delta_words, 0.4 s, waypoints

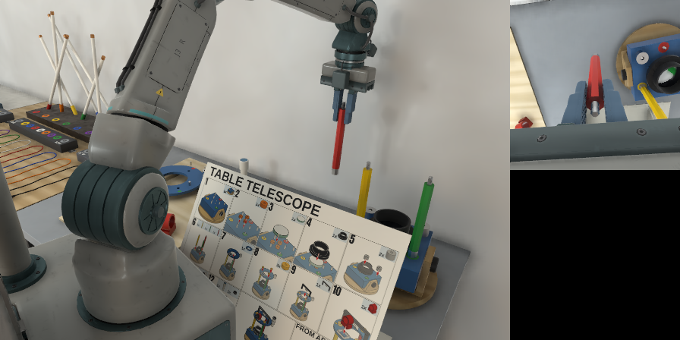R 209 303 878, -1 100 1, 79 1 -62, 18. Base. Camera 619, 0 45 89, 100 -1 0

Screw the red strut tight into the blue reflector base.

R right 106 down 26 near 94 ccw 5 close 9 B500500500
